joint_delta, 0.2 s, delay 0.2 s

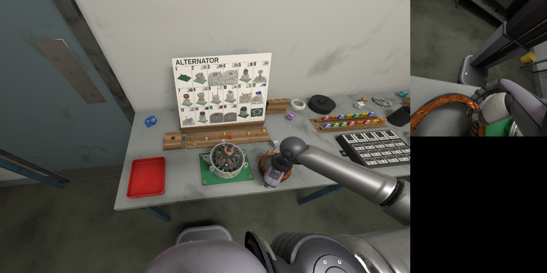R joints 94 93 68 130 -91 -80 -106, 306 -291 44, 35 -27 -90, -72 54 -44, 18, tips 13 23 105, 20 52 105, 5 54 105, -8 34 56. Torso joints 816. Base. Head -6 54. Camera 123 -10 619, 58 -6 -81, -10 -100 0

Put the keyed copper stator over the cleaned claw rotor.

R500500500500500500500492t500506499i499494499m500495499r500500499 B500500500
